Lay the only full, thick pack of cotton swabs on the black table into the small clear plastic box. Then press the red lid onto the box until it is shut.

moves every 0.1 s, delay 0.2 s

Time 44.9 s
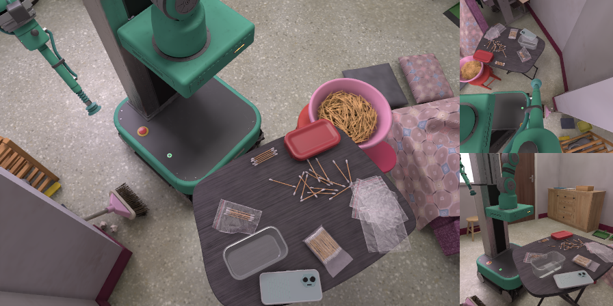C565 R429663349541582461439493421040e466560434

hold
R506502498
R514506494501500501500
R525511489502500502500
R536515485502500503500
R542517483502500504500
R543518482503500504500
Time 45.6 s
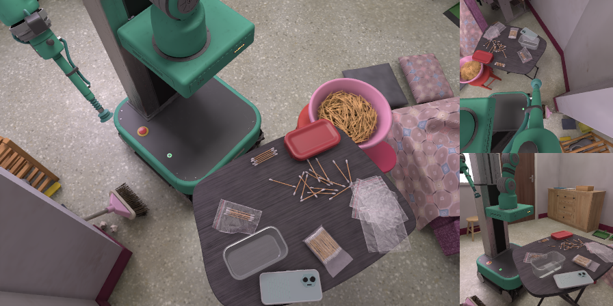C565 R437667345539584463439493421040e467560435

R542519482503499504500
R542519482502499504500
R542518482502500504500
R542518483502500503500
R542518482503500503500
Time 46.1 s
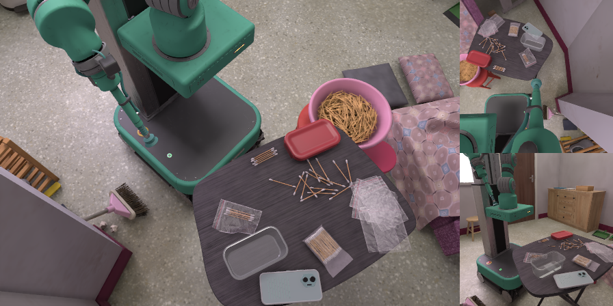C565 R460677336532589468441493420040e468561438

R543519481503500504500
R545520481503500504500
R546520481502500504500
R546520480502499503500
R545520480503499503500
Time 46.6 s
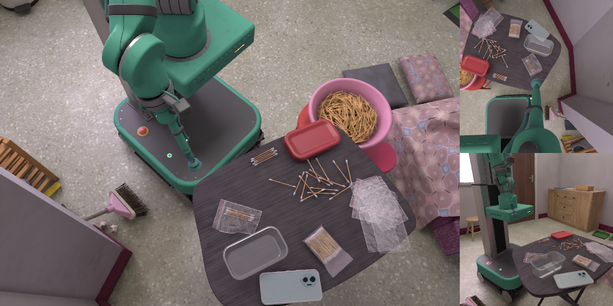C565 R484688326524594474441493419040e466562426

R545520481503500504500
R546520481503500504500
R546520481503500504500
R545520481503500503500
R545520481502499503500
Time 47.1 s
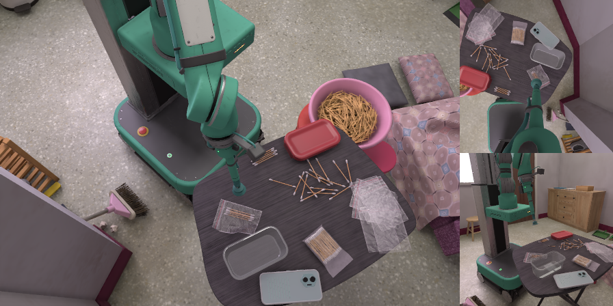C565 R510699315516597481443493418040e474566405

R546520481502499503500
R546520481502500503500
R545520481
R545520481501500501500
R545520481
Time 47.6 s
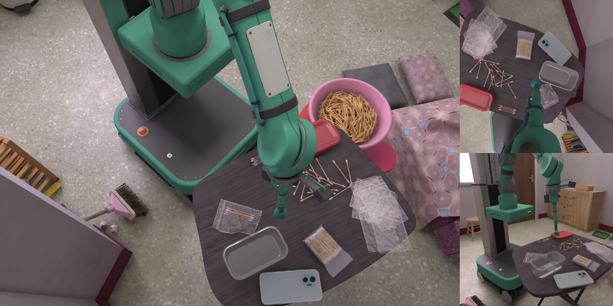C565 R535711304508599487444494418040e491578385

R544521481
R540524483
R534527485
R523524489
R511519494
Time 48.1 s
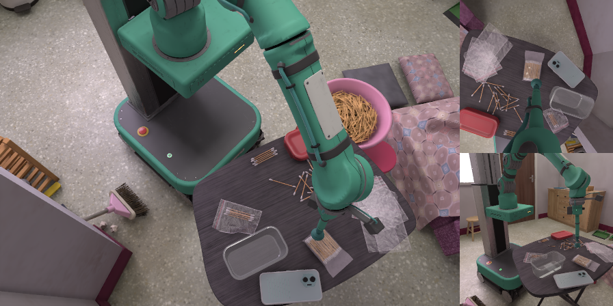C565 R559724294507599488444494417040e507595372

R504509497
hold
hold
R499499501
hold
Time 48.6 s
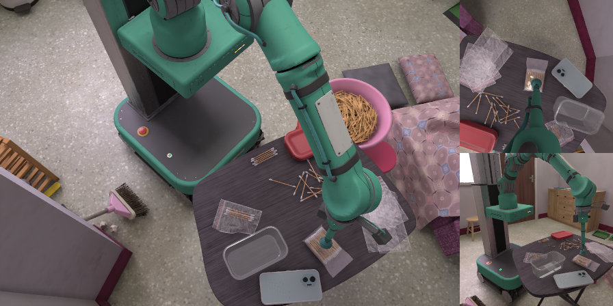C565 R563731291508599487444494417040e512603368

hold
R499498501
hold
hold
R499498500
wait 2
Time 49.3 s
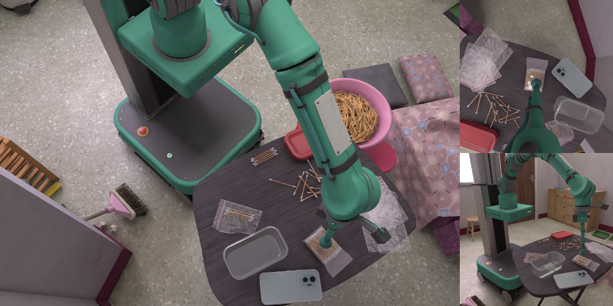C565 R563731291508599487444494418040e511603368

R501508499
R502516498
R502519498
R502515498499499499500
R501514499
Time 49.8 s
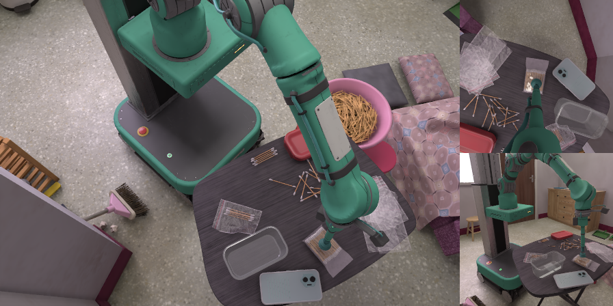C565 R564735290508599487444494418040e512605366

R501510498
R501506499
hold
R499500501
hold
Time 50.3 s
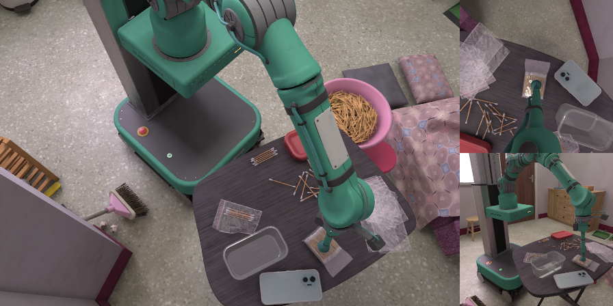C565 R565741289509599487444494417040e514610364

R499500501500500500460
hold
hold
hold
hold
hold
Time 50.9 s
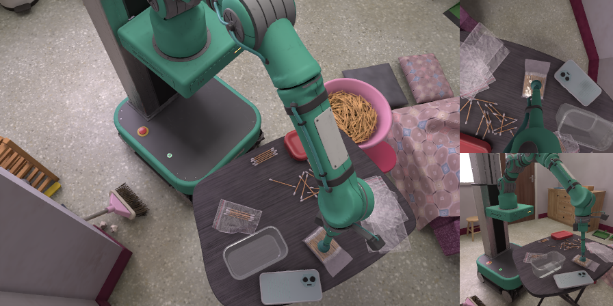C565 R565741289509599487444494417000e514610364

hold
hold
R500498499
R500491499
R500483500
R500477500498497500500
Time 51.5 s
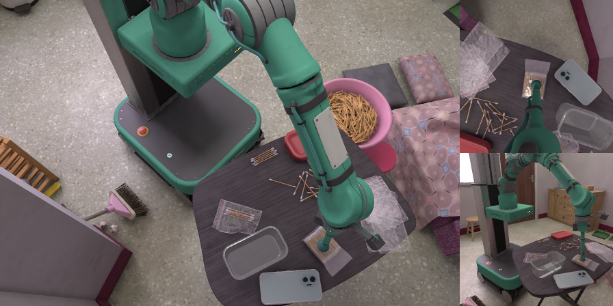C565 R564741290508599487444494417000e514610364

R499475499496494501500
R497474499494490502500
R495477499493486502500
R491478498492485502500
R487480497491485502500
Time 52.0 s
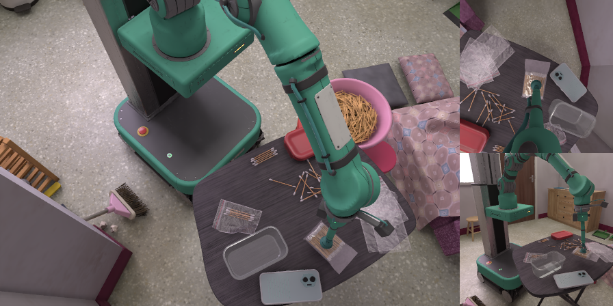C565 R563728290509598481455487412000e511602369

R484483497491484502500
R482486497491484502500
R479490497491485502500
R478493496491485502500
R477496496492484502500
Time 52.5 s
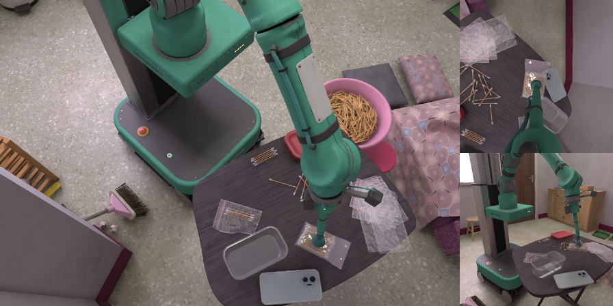C565 R555718289513594468483471406000e504590377

R477497496492484502500
R477499496492485501500
R478500496492485501500
R482501496493487501500
R486501497495491501500
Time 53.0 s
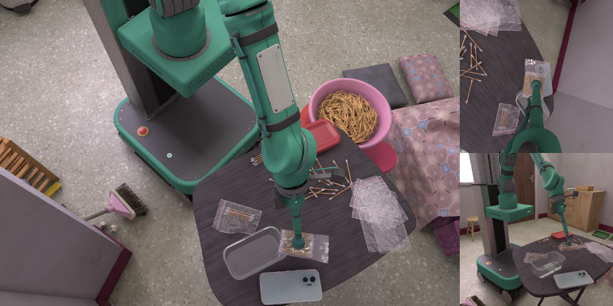C565 R542717287520589459512456411000e495584381

R488500497495492501500
R489500498495492501500
R489500497496492501500
R488500497496492501500
R488500497495491501500
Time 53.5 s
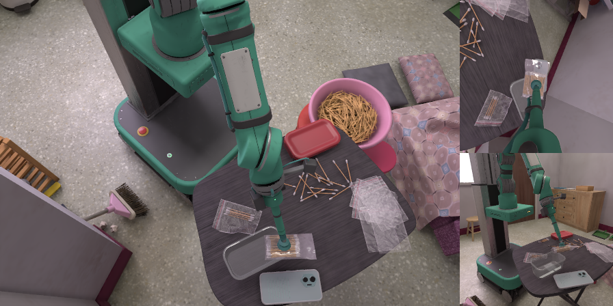C565 R535717286526585454528448419000e489584383

R487500497495490501500
R486501497495489501500
R484501497494489501500e485514513
R482501497493488501500
R480502496492486501500
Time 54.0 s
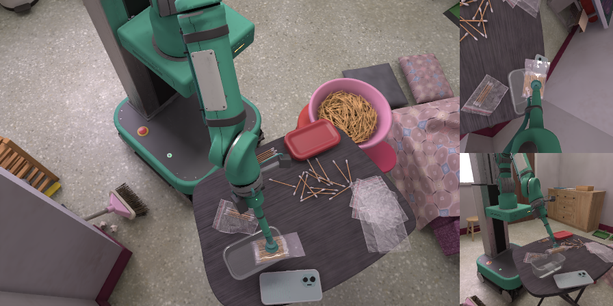C565 R527717285532581451542441431000e481591390

R480502496493487501500
R482506497494489501500
R486507498496492501500
R492504498
R498501499
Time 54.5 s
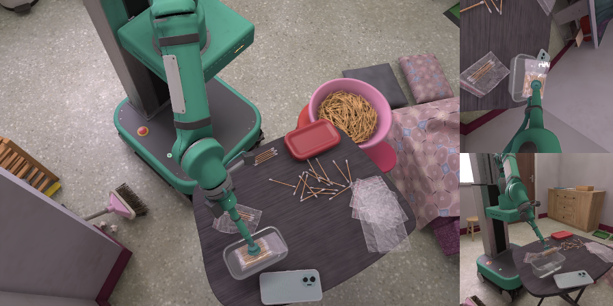C565 R517719284542576449557435449000e473602397

hold
hold
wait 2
R501502498
hold
R501501498
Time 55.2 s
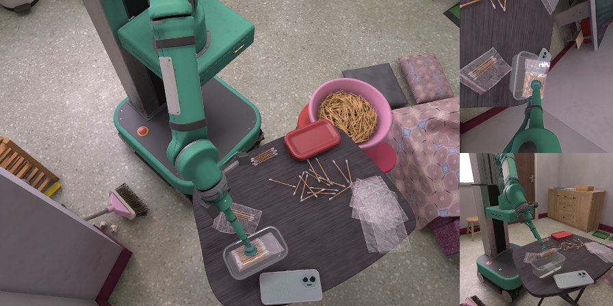C565 R515719283542575449558435451000e472603397

hold
hold
R500508500500499501500e501499494
R500517500
R500524499
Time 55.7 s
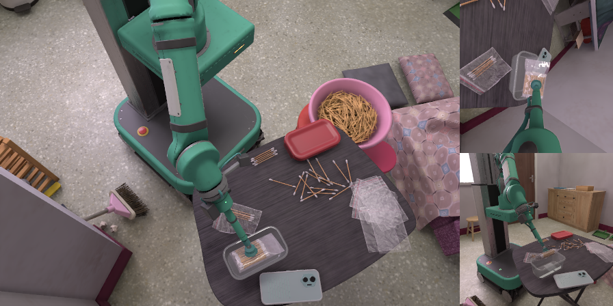C565 R516720283542575449558435451000e472604397

R500525499
R500520499
R500515500
R500513500
R500512499
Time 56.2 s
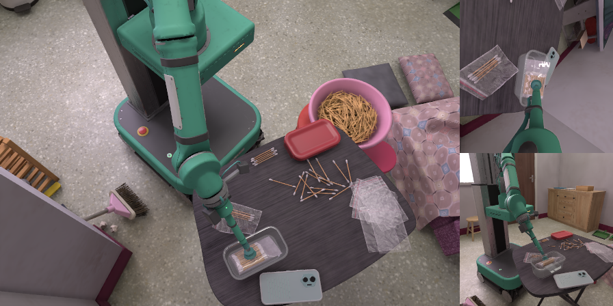C565 R516731283541576450559435451000e473610393

R500507499
hold
hold
R500500499501500500500
hold
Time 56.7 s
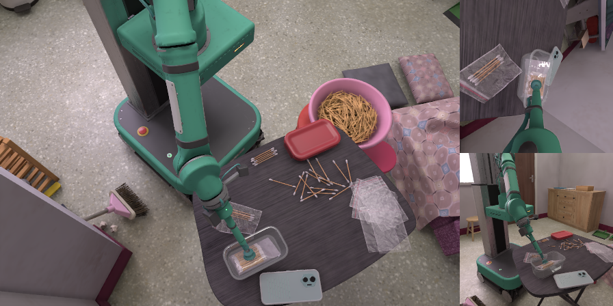C565 R515735283541576450559435451000e473613392

hold
R501501500500500500530
hold
hold
hold
